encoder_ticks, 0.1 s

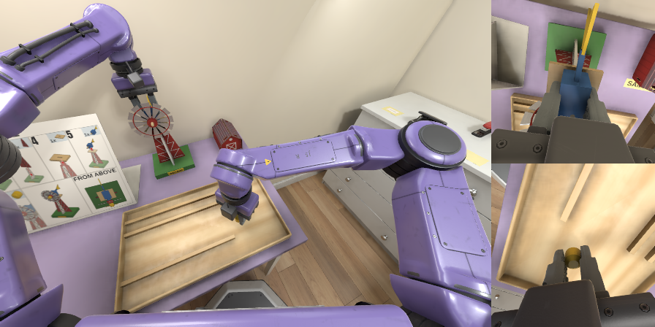R joints 109 21 85 119 75 101 97, 328 12 67, 0 -1 -100, 52 85 0, 21. L joints 130 29 53 55 -11 -122 83, 605 288 230, 0 -1 -100, 39 -92 0, 33. Torso joints 581. Base. Camera 129 -2 515, 67 -2 -74, -3 -100 0
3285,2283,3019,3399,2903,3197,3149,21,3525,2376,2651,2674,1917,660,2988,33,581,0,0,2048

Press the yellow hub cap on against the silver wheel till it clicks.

3299,2267,3032,3396,2862,3169,3191,0,3524,2376,2651,2673,1918,660,2987,23,581,0,0,2048
